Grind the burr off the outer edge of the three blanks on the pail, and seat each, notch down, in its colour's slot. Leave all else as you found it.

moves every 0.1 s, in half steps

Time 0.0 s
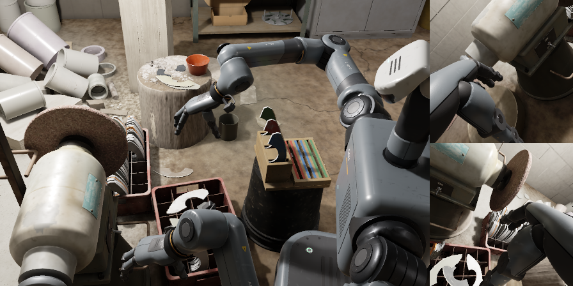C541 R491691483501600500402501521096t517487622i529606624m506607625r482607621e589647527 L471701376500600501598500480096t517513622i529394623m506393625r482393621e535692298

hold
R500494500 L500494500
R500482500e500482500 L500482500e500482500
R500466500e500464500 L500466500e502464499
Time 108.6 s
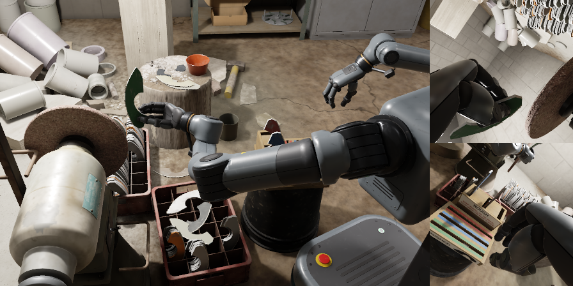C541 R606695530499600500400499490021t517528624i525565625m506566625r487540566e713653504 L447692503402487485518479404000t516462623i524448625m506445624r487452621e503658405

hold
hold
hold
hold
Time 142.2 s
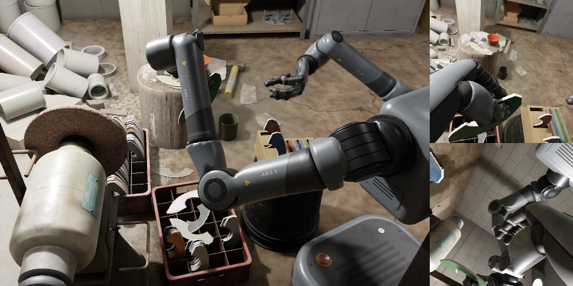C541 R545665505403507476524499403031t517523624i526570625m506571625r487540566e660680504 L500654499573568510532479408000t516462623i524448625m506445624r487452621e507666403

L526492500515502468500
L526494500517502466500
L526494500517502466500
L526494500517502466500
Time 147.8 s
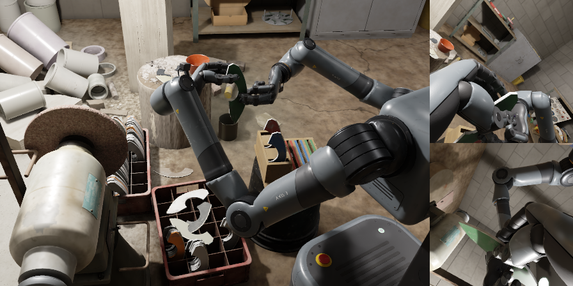C541 R524669499403508478522500403000t516540623i524554625m506554624r487542557e644677503 L515649499598507519519492402025t517475623i525432625m506434624r486437621e523687403

Rt506534482r500501499 Lt500501500i500499500r499493500
hold
hold
hold
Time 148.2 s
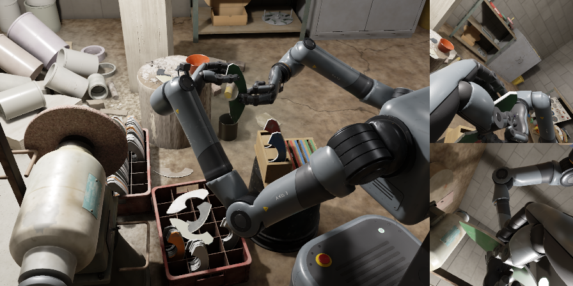C541 R524669499403508478522500403000t517540623i524554624m506554624r486543557e644677503 L515649499598507519519492402026t517475623i525432625m506432625r485431621e523687403

hold
hold
L499500498
hold
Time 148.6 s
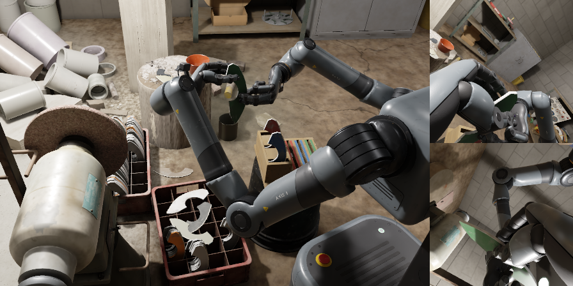C541 R524669499403508478522500403000t517540623i524554624m506554624r486543557e644677503 L514649499598507519519492402026t517475623i525432625m506432625r485431621e523687403

L496500498
L476498496
R506498501 L459502489500502503500
R528494506499502498500 L469526486498504507500
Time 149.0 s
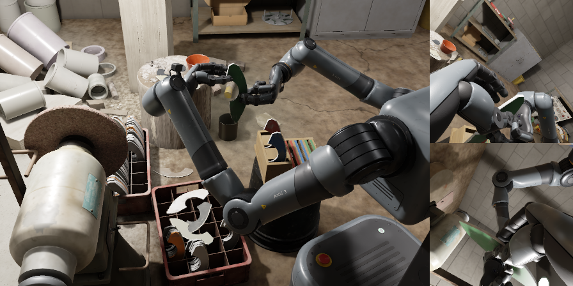C541 R525669499403508478522500403000t517540623i524554624m506554624r486543557e644677503 L509650498598509518519492402026t517475623i525432625m506432625r485431621e521685404

R553490512498504494500 L493552488499504511500
R569490517493510488500e570512511 L515566490497504512500
R574492516489516480500 L528568493497504512500
R564498510486520476500 L532570492497504512500
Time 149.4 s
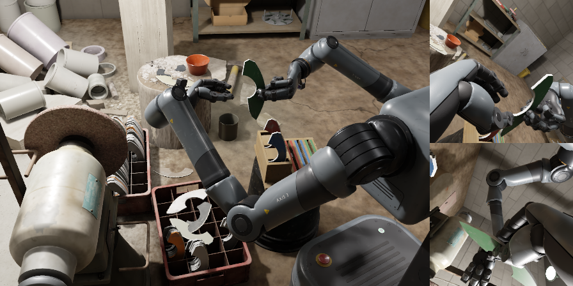C541 R539667502403518486513492401000t517540623i524553624m506554624r486543557e658680504 L512664496597518515517492402026t517475623i525432625m506432625r485431621e523687401

R549502507483520475500 L532570492499506511500
R541504506483520475500 L531570494499506511500
R539504505483522475500 L531568494497504512500
R541502503483522475500 L533568494498504514500
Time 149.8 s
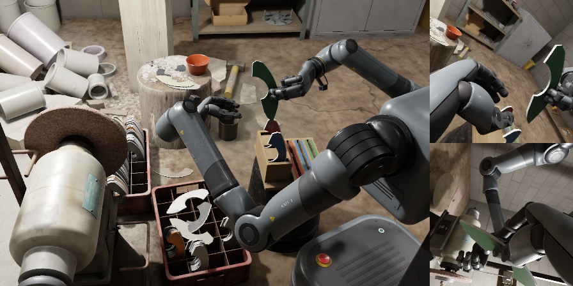C541 R548669504406535498494479403000t517540623i524553624m506554624r486543557e671680505 L519680494596526511514492401026t517475623i525432625m506432625r485431621e528691396

R539502505485522474500 L533568494500506513500
R539504507485522474500 L533568494499506511500
R541504506483522475500 L535566493497504512500
R541504506484522477500 L542558495497504510500
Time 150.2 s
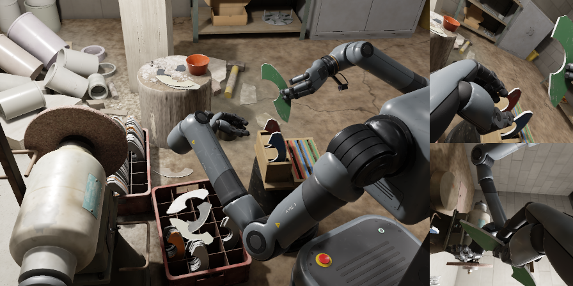C541 R557670505415552507473470408000t517540623i524553624m506554624r486543557e682677505 L526694493593535508511492401026t517475623i525432625m506432625r485431621e533694392

R538502506484522477500 L550550499497504510500
R538504506483522475500e542472508 L554538501498502507500
R539504507485522474500 L551524503498502504500
R539504507485522474500 L532512502
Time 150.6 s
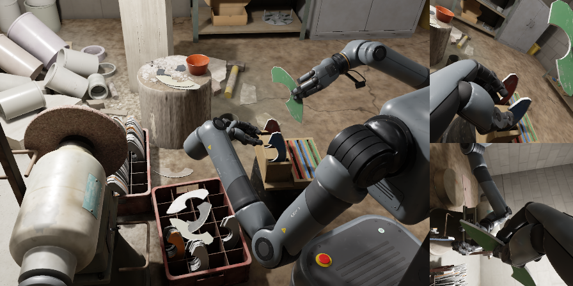C541 R566671507428568513453467418000t517540623i524553624m506554624r486543557e691672507 L537702493592538505509491401026t517475623i525432625m506432625r485431621e538697389

R538504506483522475500
R538504506483522475500
R539502507485522474500
R537504509485522474500
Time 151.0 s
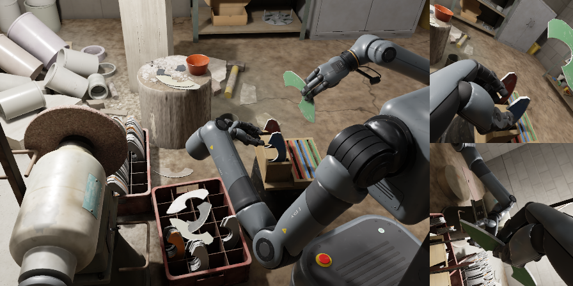C541 R575673508445582515435468431000t517540623i524553624m506554624r486543557e698667507 L537702493592538505509491401026t517475623i525432625m506432625r485431621e539697389

R537504509483522475500
R537510509483524475500
R536516507483524475500
R532532505483524478500
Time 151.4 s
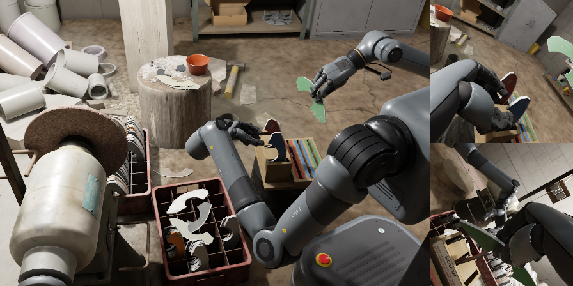C541 R583676510463592511419474448000t517540623i524553624m506554624r486543557e703662507 L537702493592538505509491401026t517475623i525432625m506432625r485431621e539697389

R528548506484526480500
R524568504484528482500
R520582502483530485500
R518594501484530487500
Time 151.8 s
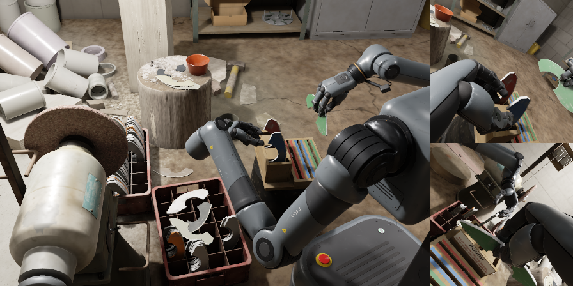C541 R589692510477597505407479470000t517540623i524553624m506554624r486543557e707664503 L537702493592538505509491401026t517475623i525432625m506432625r485431621e539697389

R516598500486530488500
R513600500487526490500
R511596501489520493500
R507588502493514495500
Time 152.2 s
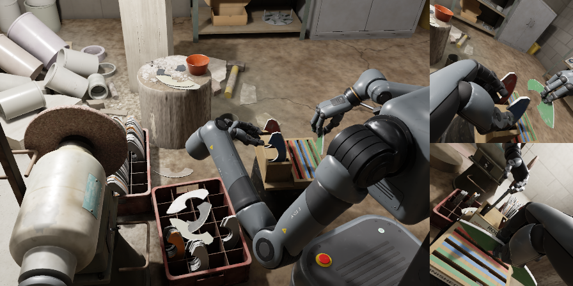C541 R592713510484599499402484489000t517540623i524553624m506554624r486543557e709671496 L537702493592538505509491401026t517475623i525432625m506432625r485431621e539697389

R503582500
R502572499499502498500
R502560499
R500534500
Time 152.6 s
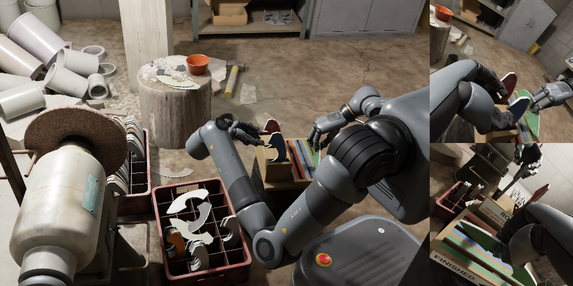C541 R592727510485599498402485491000t517540623i524553624m506554624r486543557e708676492 L537702493592538505509491401026t517475623i525432625m506432625r485431621e539697389

R500512500
hold
hold
hold
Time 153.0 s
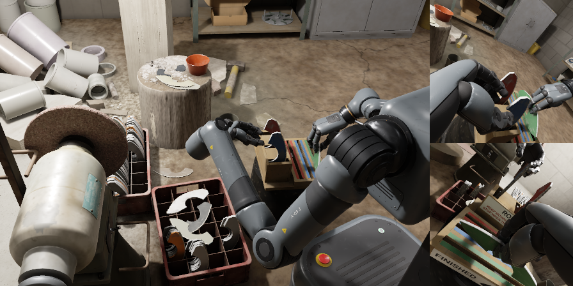C541 R592728510485599499402485491000t517540623i524553624m506554624r486543557e708677492 L537702493592538505509491401026t517475623i525432625m506432625r485431621e539697389

hold
hold
hold
hold
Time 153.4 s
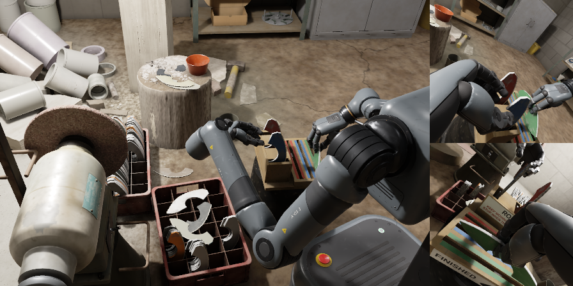C541 R592728510485599499402485491000t517540623i524553624m506554624r486543557e708677492 L537702493592538505509491401026t517475623i525432625m506432625r485431621e539697389

hold
hold
hold
R501500502503496495500 L505506503499500493500
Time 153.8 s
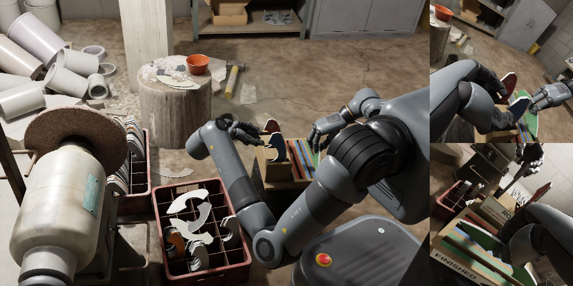C541 R592728510485599499402485491000t517540623i524553624m506554624r486543557e708677492 L537702493592538505509491401026t517475623i525432625m506432625r485431621e539697389

R501500502504490486500 L515514509500498484500
R502502503507484479500 L523520513501498476500
R502502503507482477500 L526524513502498470500
R501504502507484479500 L528522513502498473500
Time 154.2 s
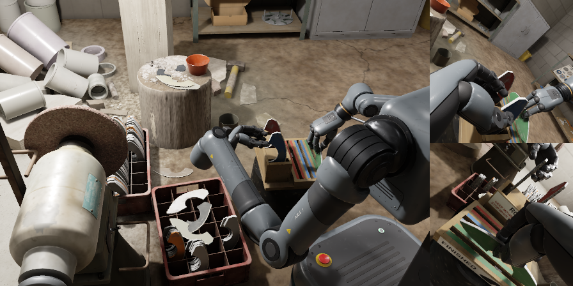C541 R593728510500600503402500479000t517540623i524553624m506554624r486543557e703675498 L542706496598520506509490401026t517475623i525432625m506432625r485431621e543699391

R501502502505488483500 L531518511502498480500
R501500502503492490500 L533510507501500489500
L531506504
L520502502
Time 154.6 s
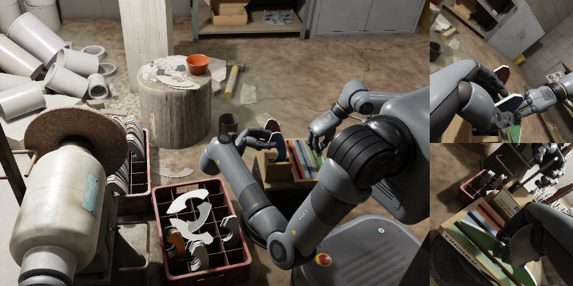C541 R593729511505600504404506474000t517540623i524553624m506554624r486543557e700674501 L549708497599513507508490401026t517475623i525432625m506432625r485431621e548701392

hold
hold
hold
hold
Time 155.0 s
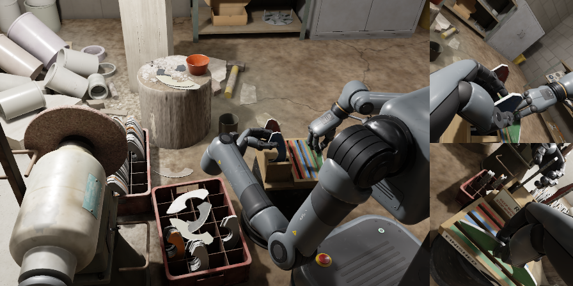C541 R593729511505600504404506474000t517540623i524553624m506554624r486543557e700674501 L549708497599513507508490401026t517475623i525432625m506432625r485431621e548701391

hold
hold
hold
hold
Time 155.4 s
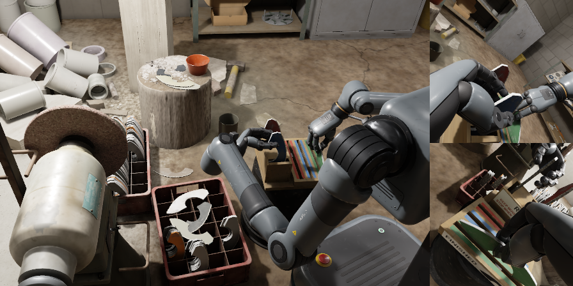C541 R593729511505600504404506474000t517540623i524553624m506554624r486543557e700674501 L549708497599513507508490401026t517475623i525432625m506432625r485431621e548701391

hold
hold
R500508497502500499500 Li500501500m500501500r500501500
R500516497 L498502501t500496500i500505500m500505500r500504500
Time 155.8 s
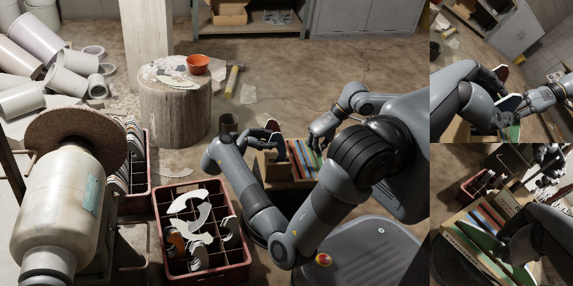C541 R593730510506600505404507474000t517540623i524553624m506554624r486543557e700674501 L549708497599513507508490401025t517475623i525433625m506433625r486432621e548701391

R499518498 Lr500504500
R499516498 Lt500496500i499505500m500505500r500504500
R499518498t507534482i498480490m500485492 Lt500497501i499505500m500505500r500504500
R500518500 Lt500497501i499505500m500505500r500504500
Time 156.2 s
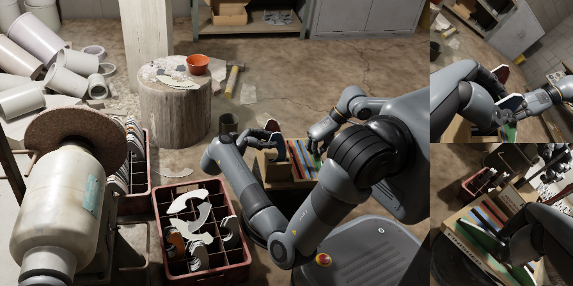C541 R593734510506600505404507474000t517540623i524553624m506554624r486543557e699675500 L549708497599513507508490401014t517470624i525440625m506440625r486437621e548701392

R501518502 Lt500496500i499506500m500505500r500505500
R500516500 Lt500494500i499506500m500505500r500505500
R500510500 Lt500494500i499506500m500506500r500505500
R500506500 Lt500495500i500505500m500505500r500505500
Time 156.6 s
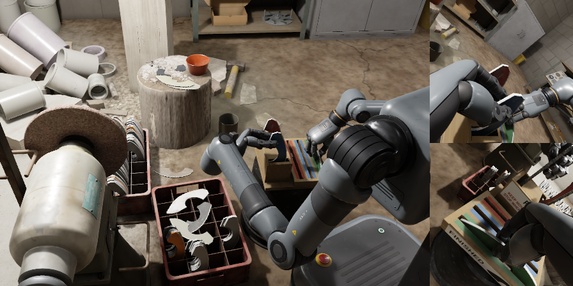C541 R593736510506600505404507474000t517540623i524553624m506553624r486543557e699676499 L549708497599513507508490401003t517465624i524445625m506445625r487443621e548701392

Lt500498499i500502499m500501499r501506500
L500500500t501485494i499509496m500504497r501508500
Lt503471487i499516492m500507495
Lt505464481i498521489m500510494
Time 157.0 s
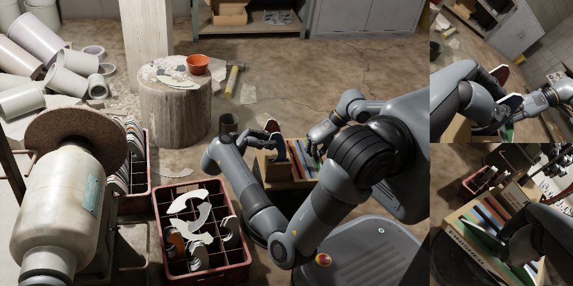C541 R593736510506600505404507474000t517540623i524553624m506553624r486543557e699676499 L549708497599513507508490401000t517462623i524447625m506446624r487452621e548701392

Lt505466482
Lm500511495
Li498522489
Lt506467483
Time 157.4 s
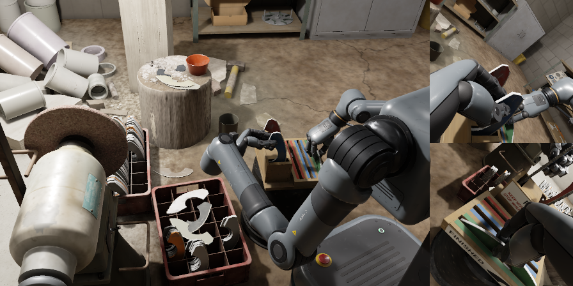C541 R593736510506600505404507474000t517540623i524553624m506553624r486543557e699676499 L549708497599513507508490401000t516462623i524447625m506446624r487452621e548701392

hold
hold
hold
hold
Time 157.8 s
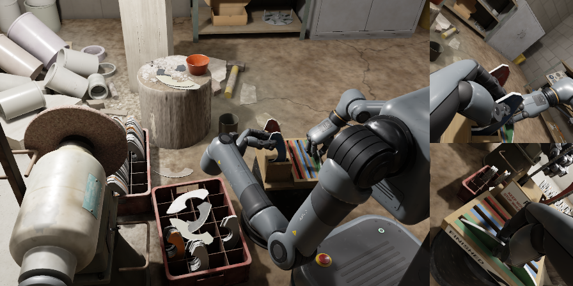C541 R593736510506600505404507474000t517540623i524553624m506553624r486543557e699676499 L549708497599513507508490401000t517462623i524447625m506446625r487452621e548701391

hold
Rt503522491i499488495m500491496 L498478501
Rt500504499i500498499m500498499 L498456504
Rt500499500i500501500m500501500 L498442504
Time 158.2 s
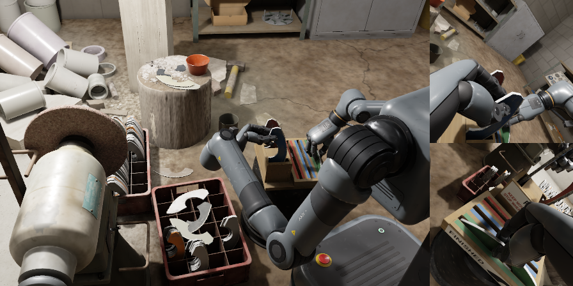C541 R593736510506600505404507474000t517539624i524554624m506554624r486543557e699676499 L549702498599513507508490401000t517462623i524447625m506446625r487452621e547701391

Rt500499500i500501500m500501500 L497440502
Rt500499499i500502500m500502500 L495438504
Rt500499499i500503500m500502500 L495436504
Rt500494500i501508500m500507500r500499503 L497436502e490496510
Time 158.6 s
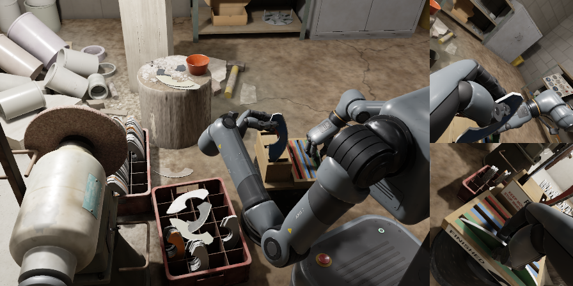C541 R593737510506600505404507474002t517537623i524555624m506556624r486543557e699676499 L548690498599514507508490401000t516462623i524447625m506446625r487452621e544700392

Rt500493500i501509500r500499505 L497436502
Rt500496500i501505500r500499505 L498442504
R500496500r500499505 L498450504
R500478500r500499505 L498472501
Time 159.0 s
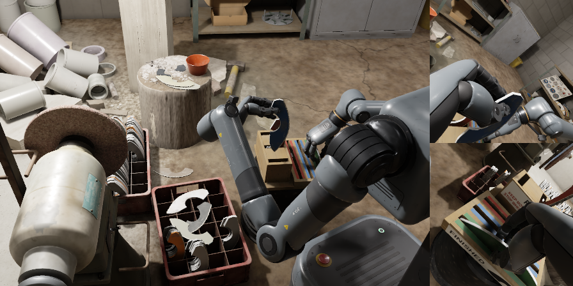C541 R593736510506600505404507474015t517531623i525563624m506562624r487541563e699676499 L548677499599514507508490401000t516462623i524447625m506446625r487452621e542699395

R500454500r500499504 L500490500
R501432502
R504416505
R512412516498504501500
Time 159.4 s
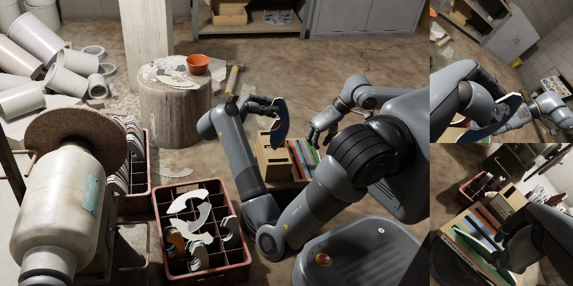C541 R594721511505600505404507474015t517531623i525563624m506562624r487540566e701672502 L548677499599513506508490401000t516462623i524447625m506446625r487452621e541698395

R521414529497508502500
R532422544495512504500
R538428551495512504500 Lm500512493
R541432555497514505500
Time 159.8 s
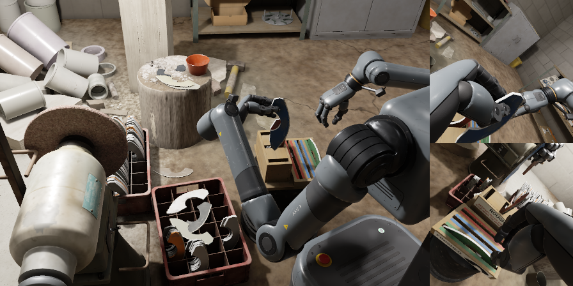C541 R600706519503600502402504481015t517531623i525563624m506562624r487540566e707662504 L548677499599513506508490401000t516462623i524447625m506446625r487452621e541699395

R539434556497514505500e532464495
R536442548498512504500e522472495 Lt507468484
R527454537497508502500
R516476520498504501500
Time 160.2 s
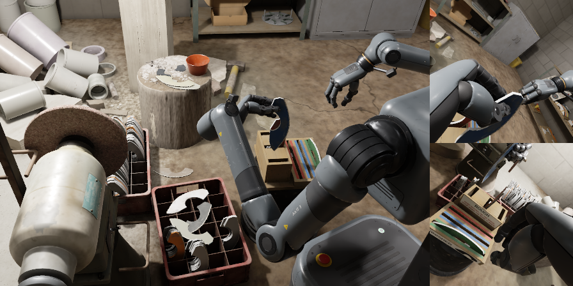C541 R607693530500600500400500490015t517531623i525563624m506562624r487540566e713656503 L548677499599513506508490401000t517462623i524447625m506446624r487452621e541699395

R506492508500502500500
hold
hold
hold
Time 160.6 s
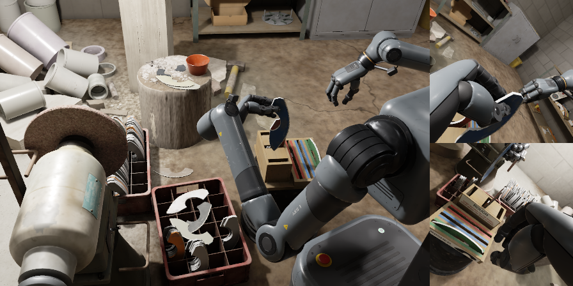C541 R608693530500600500400500491015t517531623i525563624m506562624r487540566e713655503 L548677499599513506508490401000t517462623i524447625m506446624r487452621e541699395

hold
hold
hold
hold
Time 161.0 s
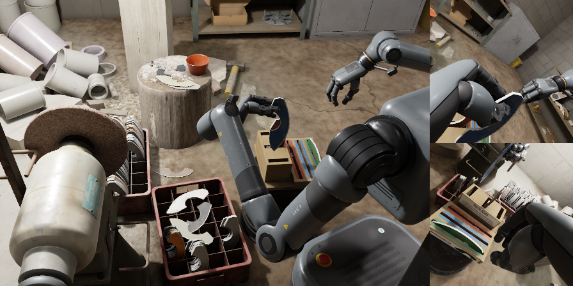C541 R608693530500600500400500491015t517531623i525563624m506562624r487540566e713655503 L548677499599513506508490401000t517462623i524447625m506446624r487452621e541699395

hold
hold
hold
L471492502499498508500
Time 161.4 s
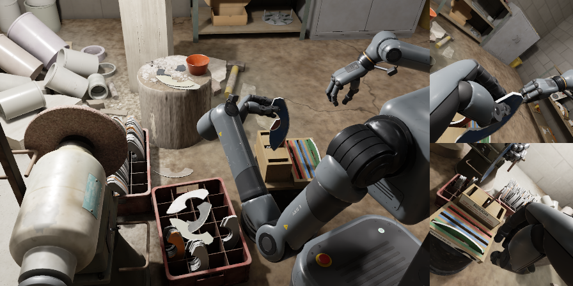C541 R608693530500600500400500491015t517531623i525563624m506562624r487540566e713655503 L547677499599514506508490401000t517462623i524447625m506446624r487452621e541699395

L441484503498496517500
L414478504497496522500
L400476505497496525500
L394474508497496528500
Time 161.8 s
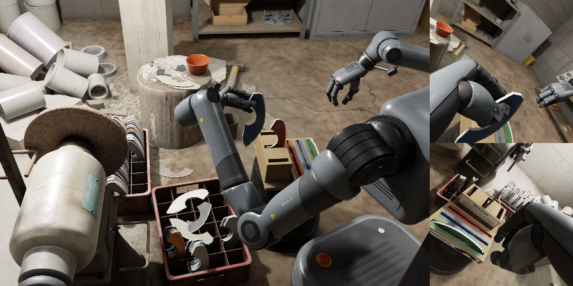C541 R608693530500600500400500491015t517531623i525563624m506562624r487540566e713655503 L531673500595528509512490401000t517462623i524447625m506446624r487452621e530692399

L395474506497496528500
L395476506496496531500
L400480505496496534500
L411484504499498537500
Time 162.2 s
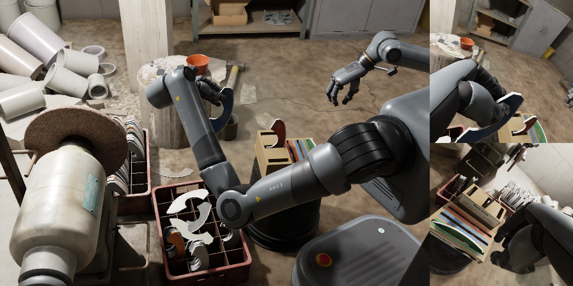C541 R608693530500600500400500491015t517531623i525563624m506562624r487540566e713655503 L506669502585552511518491402000t517462623i524447625m506446624r487452621e517681405

L428490503499500537500i498523488
L448498503497500538500
L463504501498500540500
L472508500500500538500
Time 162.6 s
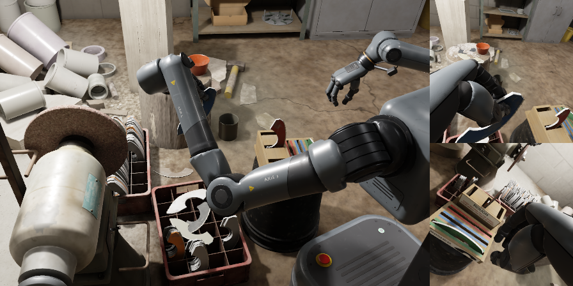C541 R608693530500600500400500491015t517531623i525563624m506562624r487540566e713655503 L494669502567574510519496402000t517462623i524447625m506446624r487452621e511673406

L474510500499500537500
L474510500499500537500
L477510500500502538500
L477510500498502540500
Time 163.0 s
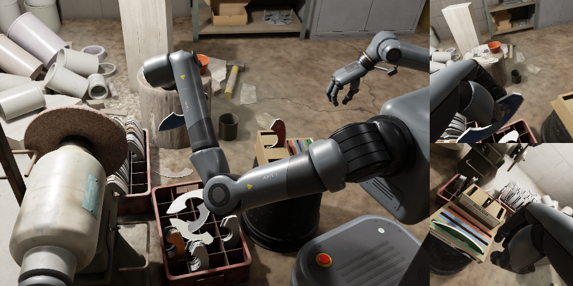C541 R608693530500600500400500491015t517531623i525563624m506562624r487540566e713655503 L488672502543590509519501402000t517462623i524447625m506446624r487452621e510671404

L477512500497502538500
L476510499499500537500
L476512499500500538500
L477512500500502538500
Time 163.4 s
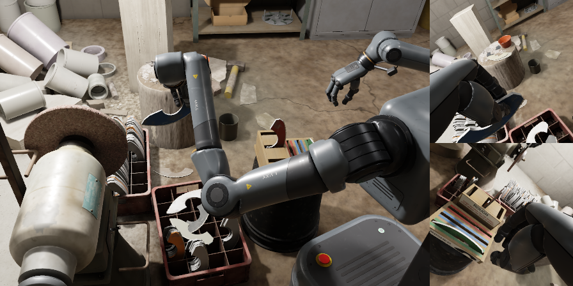C541 R608693530500600500400500491015t517531623i525563624m506562624r487540566e713655503 L483675502520598508519504402000t517462623i524447625m506446624r487452621e509669401

L477514500499502537500
L477512500499502537500
L477512500498502540500
L476516499498502540500
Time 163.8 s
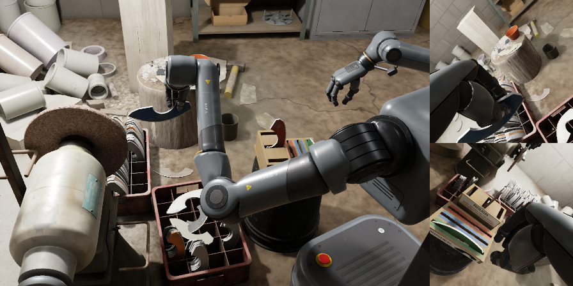C541 R608693530500600500400500491015t517531623i525563624m506562624r487540566e713655503 L476678502488599507515508401000t517462623i524447625m506446624r487452621e508669397

L475520497499502537500
L468526498499502537500
L462536497496504537500
L463538496495504532500
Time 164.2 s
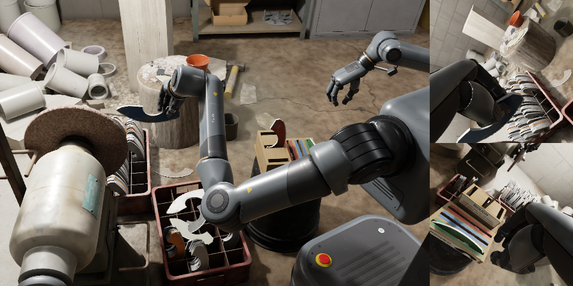C541 R608693530500600500400500491015t517531623i525563624m506562624r487540566e713655503 L468685502463593505510510401000t517462623i524447625m506446624r487452621e509670394

L468534495497502525500
L482518496498502514500
L494506499
hold
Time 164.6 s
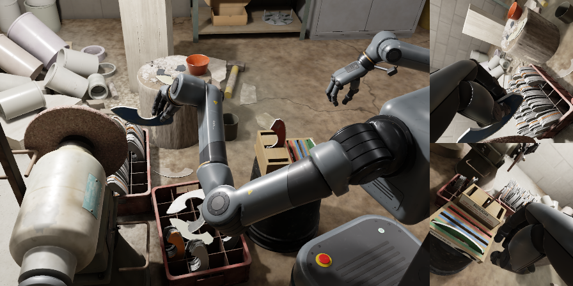C541 R608693530500600500400500491015t517531623i525563624m506562624r487540566e713655503 L464688501455589505508509401000t517462623i524447625m506446624r487452621e509671392

hold
hold
hold
hold
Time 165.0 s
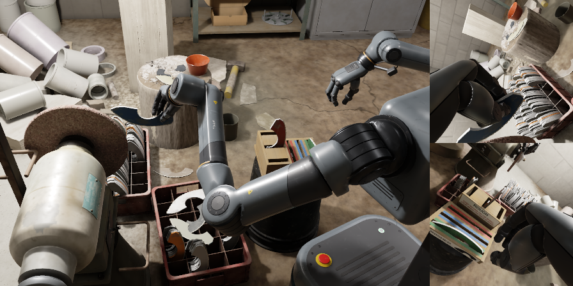C541 R608693530500600500400500491015t517531623i525563624m506562624r487540566e713655503 L464688501455589505508509401000t517462623i524447625m506446624r487452621e509671392

hold
hold
hold
hold
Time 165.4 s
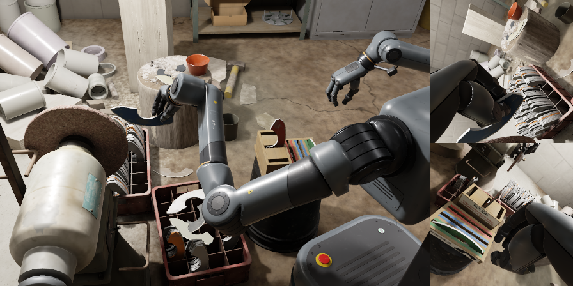C541 R608693530500600500400500491015t517531623i525563624m506562624r487540566e713655503 L464688501455589505508509401000t517462623i524447625m506446624r487452621e509671392

L489512499500500497500
L478522497502500493500
L479520499503500490500
L489508499501500492500
